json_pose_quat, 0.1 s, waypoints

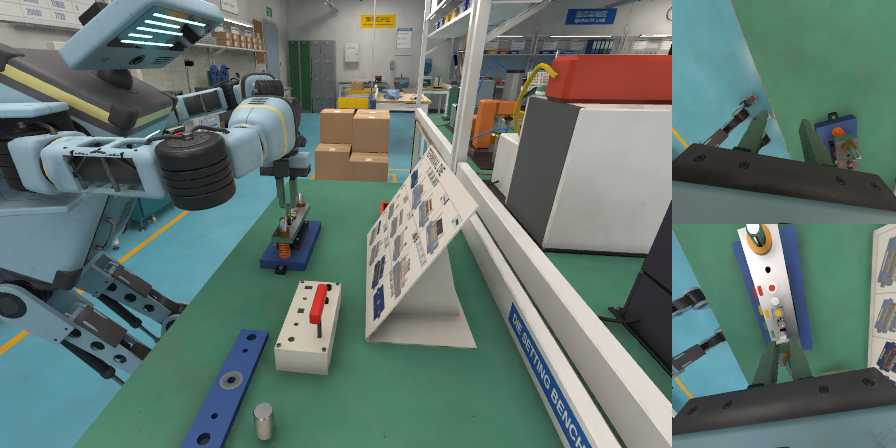R 501 -114 141, 1 1 -100, 97 -26 1, 17. L 464 182 166, 0 -1 -100, 71 -71 1, 45. Base. Camera 506 -919 449, 13 90 -42, 99 -14 0
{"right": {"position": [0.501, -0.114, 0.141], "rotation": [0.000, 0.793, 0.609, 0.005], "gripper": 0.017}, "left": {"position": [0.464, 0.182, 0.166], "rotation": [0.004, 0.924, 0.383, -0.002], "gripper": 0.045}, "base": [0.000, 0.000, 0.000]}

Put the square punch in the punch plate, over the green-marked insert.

{"right": {"position": [0.501, -0.114, 0.133], "rotation": [-0.001, 0.796, 0.605, 0.006], "gripper": 0.008}, "left": {"position": [0.464, 0.181, 0.167], "rotation": [0.001, 0.922, 0.387, 0.001]}}
